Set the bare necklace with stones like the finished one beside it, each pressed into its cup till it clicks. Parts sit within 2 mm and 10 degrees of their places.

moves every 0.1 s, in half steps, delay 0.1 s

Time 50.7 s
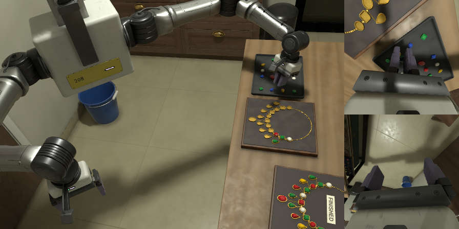C547 R416675344500600500408500460094e342648371 L577720479477597488452500588013e536660546

L460500411500538500500
L462500411499538502500
Re500502500 L462500411499538502500e518488422
L462500411500540500500e514488419
L465498410499540498500e509488415
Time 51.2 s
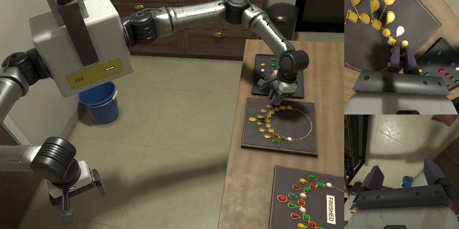C547 R416675344500600500408500460094e342648371 L567721456474596496485500599013e541658528

L466502412500538500500
L468506419500534500500
L473512431500530500500
L480512450500522500500
L485512466500514500500
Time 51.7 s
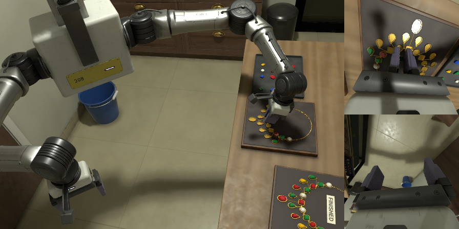C547 R416675344500600500408500460094e342648371 L558722434474597505518500598013e543657506

L493514483
L499516496498502499500
L502512501
hold
L500500500
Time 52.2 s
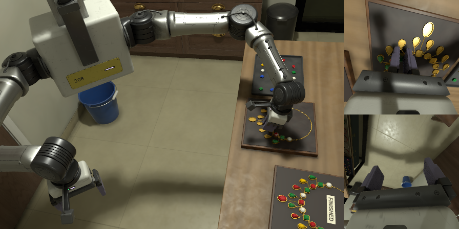C547 R416675344500600500408500460094e342648371 L556725430475597506524500597013e542658501

hold
hold
L499504502
L498508501
L498512499
L498510499
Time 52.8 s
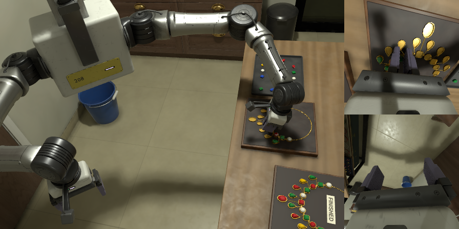C547 R416675344500600500408500460094e342648371 L556726430475597506524500597013e542658501

L500506500
hold
hold
L498508501
L498512501
L498514501
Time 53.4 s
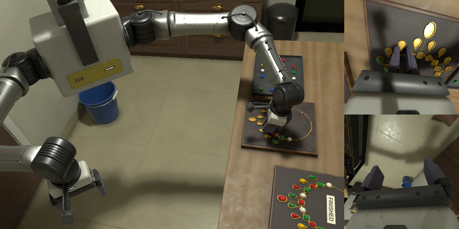C547 R417675344500600500408500460094e342648371 L556727430475597506524501597013e542659501

L498516501
hold
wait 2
L498506499
L498498499
L498496499
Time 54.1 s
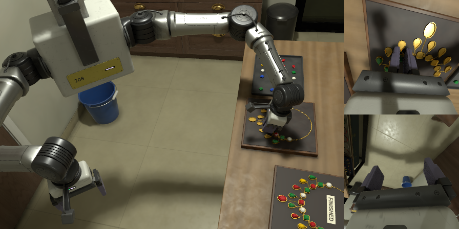C547 R417675344500600500408500460094e342648371 L556727430475597506524500597013e542659501

hold
hold
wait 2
L498498499502500501510
L498498499502500501507
hold
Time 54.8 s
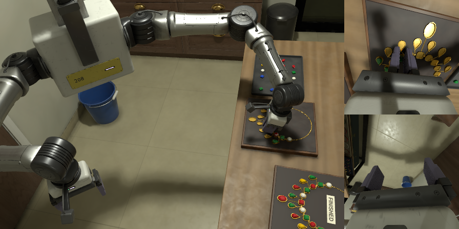C547 R417675344500600500408500460094e342648371 L556727430475597506524500597013e542659501

hold
hold
L500500500
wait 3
L500484500
L502472501500498500500e502484509
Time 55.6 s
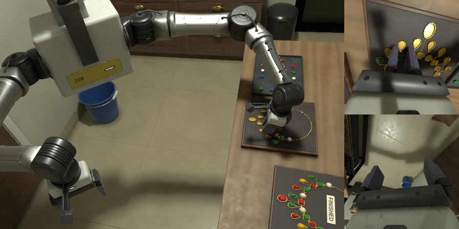C547 R416675344500600500408500460094e342648371 L556727430475597507524500597020e542659501

L506474508498486499500e501486519
L511486520500472500500e501494530
L516494536500464500500e501500544
L520494546500462500500e502500555
L522496551499462502500e499500558
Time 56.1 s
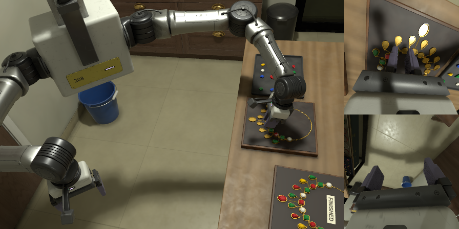C547 R416675344500600500408500460094e342648371 L558722433475597502508500600020e543657507

L524496551499462502500e500502556
L526500552500464500500e498504556
L526500552500464500500e495504557
L524500551500464500500e494504553
L525500549500462500500e493504550
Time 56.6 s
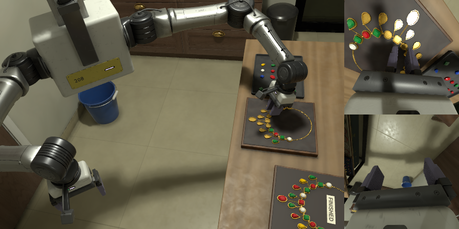C547 R416675344500600500408500460094e342648371 L564722447475597493474500597020e542657522

L527500550500462500500e491504551
L526500552500464500500e489504549
L526500552500464500500
L526500552500464500500
L528500552500464500500
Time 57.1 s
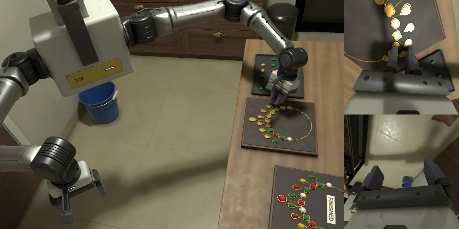C547 R416675344500600500408500460094e342648371 L571721460479597485444500583020e540658535

L529502550500462500500
L529504550500462500500
L528508552500464500500
L527518548500464500500
L523524541500464500500
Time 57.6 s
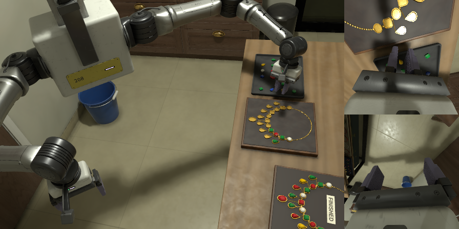C547 R416675344500600500408500460094e342648371 L578722473485596479420500560020e536660546

L518524531502464501500
L513520521500466500500
L508518509500478500500
L503516503
L501512498
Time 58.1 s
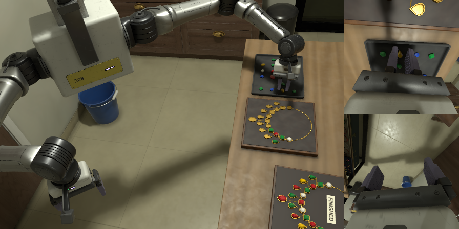C547 R416675344500600500408500460094e342648371 L583728481491596475406500534020e534660550

hold
L500500500
hold
hold
hold
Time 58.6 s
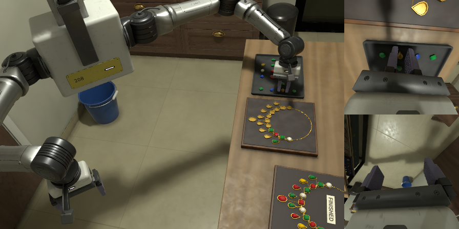C547 R416675344500600500408500460094e342648371 L583729480491597476406500534020e535660549

L500508500500498500500
L500514500
L500516500
L501510498
hold
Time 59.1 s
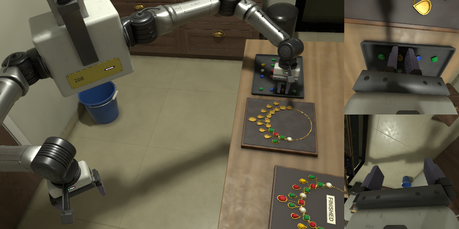C547 R416675344500600500408500460094e342648371 L583732480491597476406500533020e535660549

L500500500
L499500502500500500480
hold
L500500500
hold
hold
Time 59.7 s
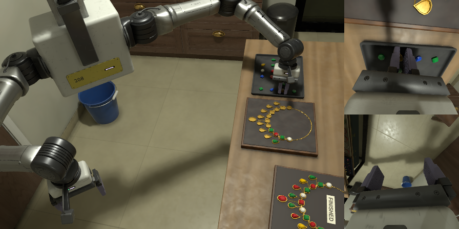C547 R416675344500600500408500460094e342648371 L583732480491597475406500533012e535660549

hold
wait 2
L500480500
L499462498500498500500
L496456486500484500500
L491462468500470500500e497504503
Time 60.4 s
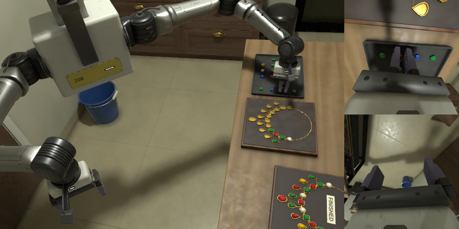C547 R416675344500600500408500460094e342648371 L583728480491597475405500533012e534660550

Re498492501 L482468449500464500500
L474474436500462500500
L472484429500462500500
L472494429500462500500
L473498431500462500500
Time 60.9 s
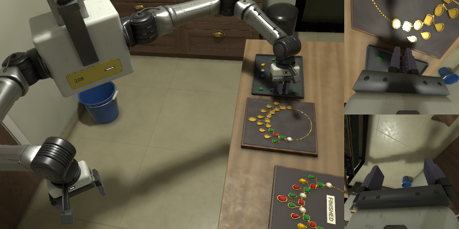C547 R416675344500600500408500460094e342647371 L578721467500597474400500502012e536660547

L472500433498462499500
L472502433498462501500
L471500431499462502500
L473500431500460500500e517492445
L472500433500460500500e515490444
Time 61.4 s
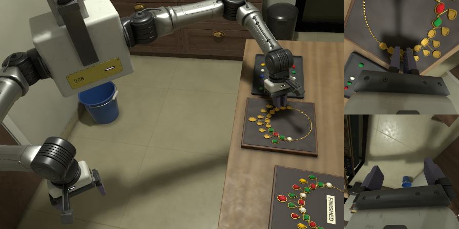C547 R416675344500600500408500460094e342647371 L571721450508597475405500469012e539659536

Re500500500 L472500435500462500500e512488439
L470500434500462500500
L472500435500462500500
L472502435500462500500
L474506442500460500500
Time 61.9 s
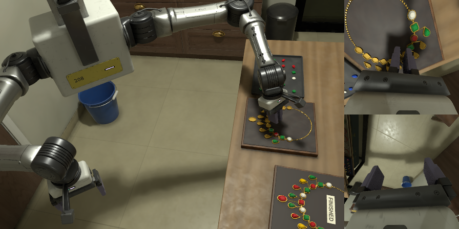C547 R416675344500600500408500460094e342647371 L563721432516597480421500438012e542657520

L478512449500460500500
L484514464500462500500
L490510478498464499500
L495512490498478499500
L499516498500492500500
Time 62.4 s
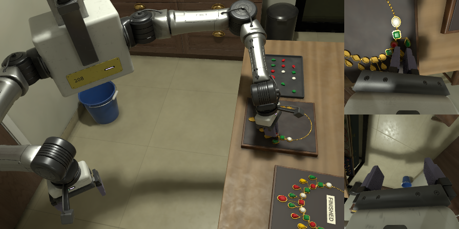C547 R416675344500600500408500460094e342647371 L558723421522597486447500415012e543657506

hold
hold
hold
L502504501500498500500
L501508502500496500500
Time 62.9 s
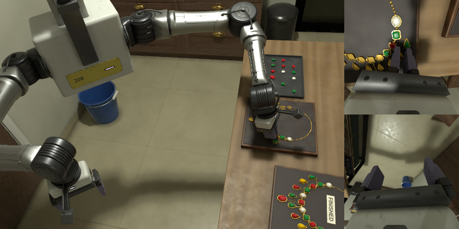C547 R416675344500600500408500460094e342647371 L558725420523596487450500414012e543658505

L499512502
L500512500
Le502496494
L500504500
hold
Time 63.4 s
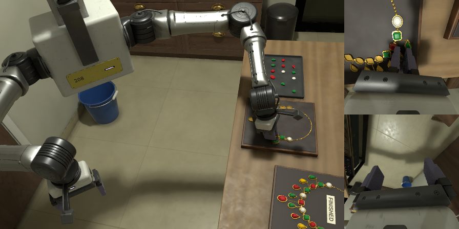C547 R416675344500600500408500460094e342647371 L558727421523597487451500413012e543658504

hold
L500508500
L500514500
L502516501
hold
L502516499
hold
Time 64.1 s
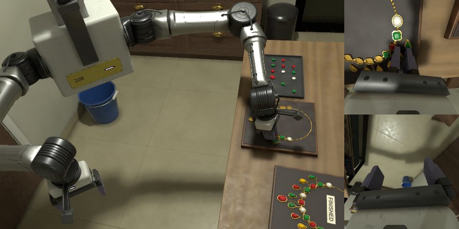C547 R417675344500600500408500460094e342647371 L558727421522597488451500413012e542658504

hold
hold
L502506501
L500498500
L500496500
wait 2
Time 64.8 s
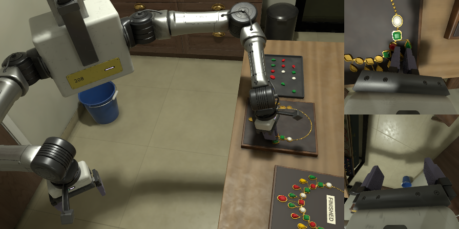C547 R416675344500600500408500460094e342647371 L558727421523596487451500413012e543658504

hold
hold
L500498500500500500510
L500500500500500500509
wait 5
L500484500
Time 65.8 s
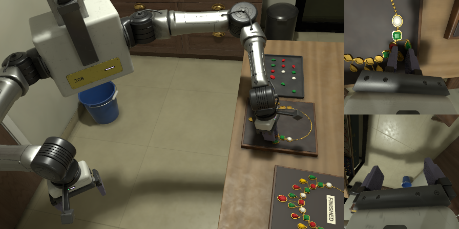C547 R416675344500600500408500460094e342647371 L558727421523596487451500413021e543658504

L501470502
L509472519500506500500
L518486543502512501500
L528492571500518500500
L535494590500522500500
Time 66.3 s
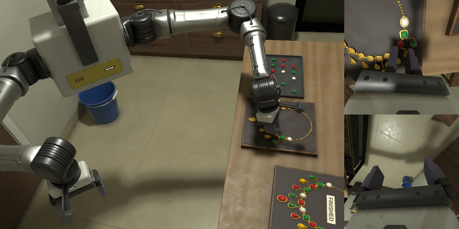C547 R416675344500600500408500460094e342647371 L560722426522597486446500416021e543657509

L539498600500526500500
L539500598500526500500
L539500598500526500500
L537500597500526500500
L537500599500528500500
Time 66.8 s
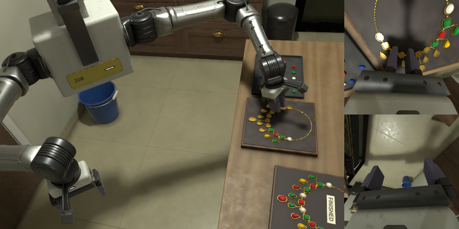C547 R416675344500600500408500460094e342647371 L570721451519596481429500430021e540659534

L539500600500526500500
L539502600502526501500e468510570
L539502600502526501500e468514565
L537500597500526500500e470512558
L537500599500526500500e469510553
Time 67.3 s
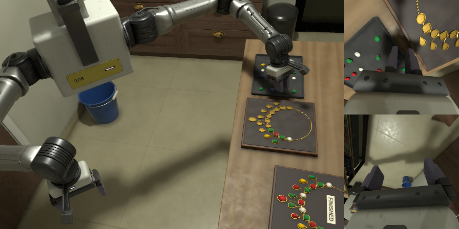C547 R416675344500600500408500460094e342647371 L580722477513597478414500449021e532661554

L539500600500528500500e471510546
L537502597500526500500e473508540
L533512590500524500500e481508528
L529522578502522499500e486508519
L522526559501516498500
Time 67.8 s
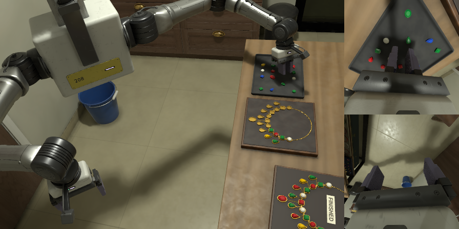C547 R416675344500600500408500460094e342647371 L590723502507597475405499469021e525663565

L515526540500510500500
L509526519
L503520505
L501512498
hold
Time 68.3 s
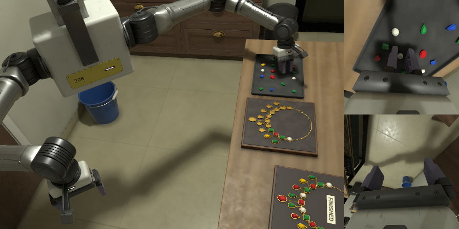C547 R416675344500600500408500460094e342647371 L592729509506597475403500476021e525664566

hold
hold
L499506502
L499514502
L500514500
L501508498
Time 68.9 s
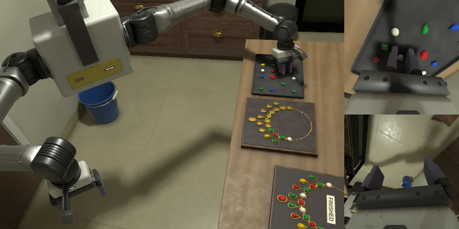C547 R416675344500600500408500460094e342647371 L592731509506597475403500475021e525664566

L500504500
hold
hold
L500500500500500500480
hold
hold
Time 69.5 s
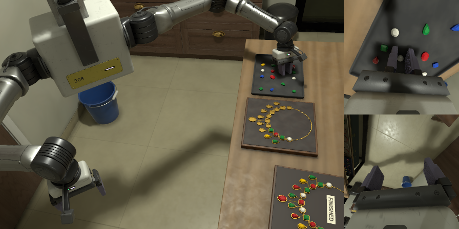C547 R416675344500600500408500460094e342647371 L592732509506597475403500475021e525664565

hold
hold
hold
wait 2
L500480500
L499462498
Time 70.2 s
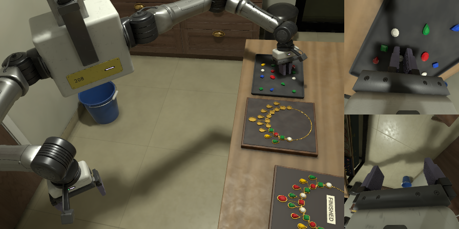C547 R416675344500600500408500460094e342647371 L592732509506597475403500475013e525664565

L491454481500502500500
L481456459500504500500
L470466428500506500500
L461478409500508500500
L457490399500508500500
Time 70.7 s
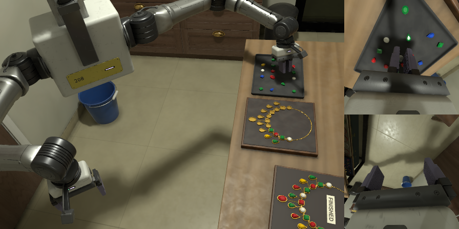C547 R416675344500600500408500460094e342647371 L588721498506597475402500478013e525663565

L457496399500508500500
L459500402500508500500
L459500402500508500500
L457500401500510500500
L457500399500510500500
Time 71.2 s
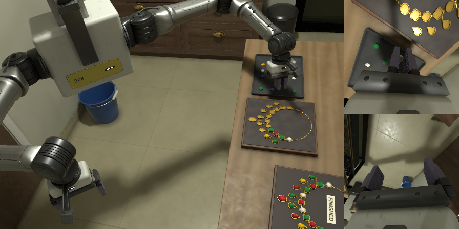C547 R416675344500600500408500460094e342647371 L577721473504597475401500486013e532661554

L457500401498508501500
L457500401498508501500
L457500401500508500500
Re502500501 L459500402500508500500e522488421
L463504409500508500500
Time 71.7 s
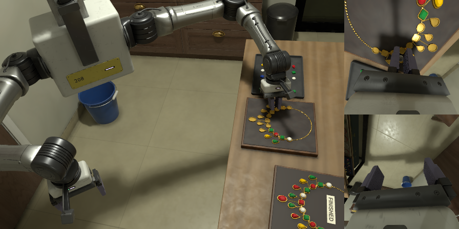C547 R416675344500600500408500460094e342647371 L565721447502597474400500493013e539659537

L469508424500506500500
L475514444500506500500
L482512463
L493514483
L497516495
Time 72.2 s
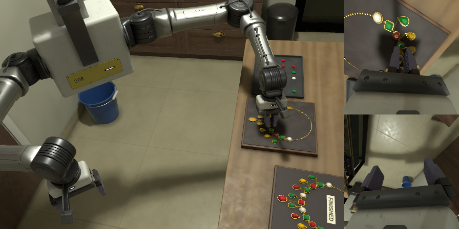C547 R416675344500600500408500460094e342647371 L559723431501597474400500498013e542657521

L500512500
hold
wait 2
L502502501
L502508501
L500512500
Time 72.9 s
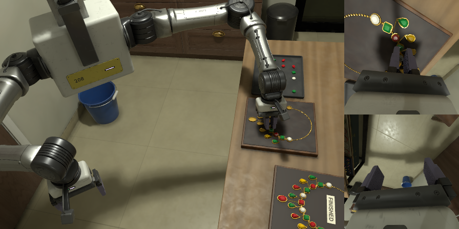C547 R416675344500600500408500460094e342647371 L559725431501597474400500498013e542658520

L500510500
L500506500
hold
L500504500
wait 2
L500508500
L501512498
L501514498
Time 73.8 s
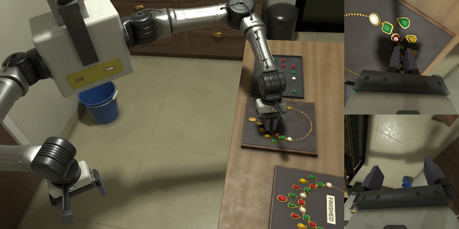C547 R417675344500600500408500460094e342647371 L559727431501597474400500498013e542658519

L501516498
hold
hold
hold
L500506500
L502498501
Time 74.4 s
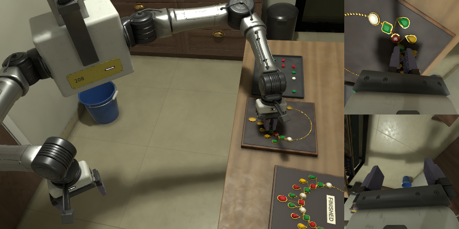C547 R417675344500600500408500460094e342647371 L559727431500597474400500498013e542658519

L502496501
hold
hold
hold
hold
L502498501500500500510
L502498501500500500507
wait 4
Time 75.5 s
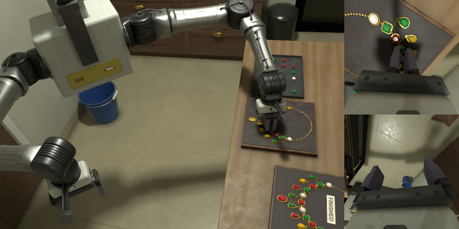C547 R416675344500600500408500460094e342647371 L559727431500596474400500498013e542658519

hold
hold
hold
L498502499
hold
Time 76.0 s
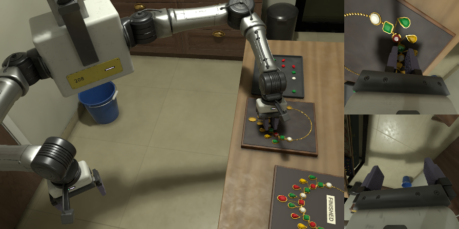C547 R416675344500600500408500460094e342647371 L559727431500597474400500498020e542658520

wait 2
L500484500
L501472504
L511472520500502500500
L521484542500504500500
L534492567500506500500
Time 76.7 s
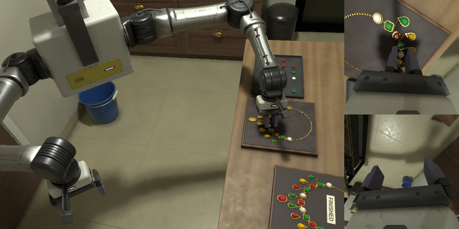C547 R416675344500600500408500460094e342647371 L560723432500596474400500499020e542658522

L545496587500510500500
L550498597500510500500
L550500597500510500500
L550500597502510501500
L551500595502510501500
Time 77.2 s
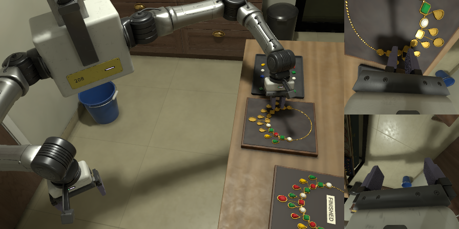C547 R416675344500600500408500460094e342647371 L571721454498596474400500506020e539659539

L551500595500510500500
L550500597500510500500
L548502596500510500500
L548502596501510498500e481510534
L551500595501510498500e485512529
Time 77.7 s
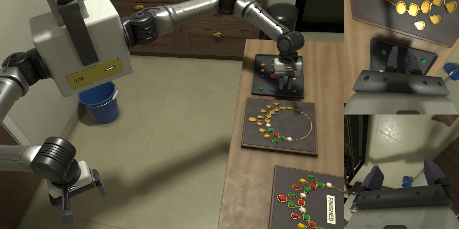C547 R416675344500600500408500460094e342647371 L584722479495596474401500516020e534660551

L551500595500510500500
L550500597500510500500
L549502594500510500500
L545512587501508498500
L538522574502508499500
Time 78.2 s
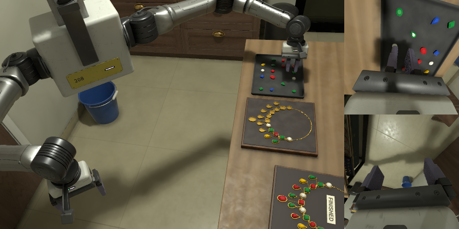C547 R416675344500600500408500460094e342647371 L597722503493596474403500525020e531662557

L529526555
L521526536500504500500
L509524517
L502520507
L499512502
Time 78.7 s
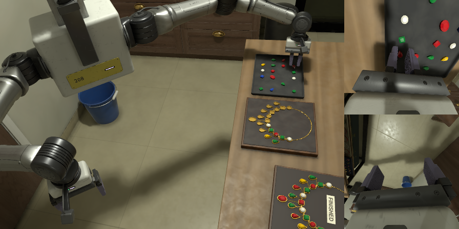C547 R416675344500600500408500460094e342647371 L603728516492596475404500529020e532662554

hold
hold
L501508498
L501516498500498500500
L501516498
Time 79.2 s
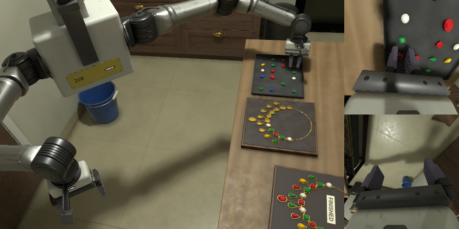C547 R416675344500600500408500460094e342647371 L603730517493597475404500529020e533662553

L501508498
L501504498
hold
L500500500
L500500500500500500480
hold
L500500500
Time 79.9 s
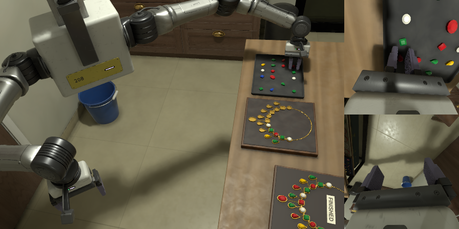C547 R416675344500600500408500460094e342647371 L603732516493597475404500528020e533662552

hold
hold
hold
hold
hold
L500480500
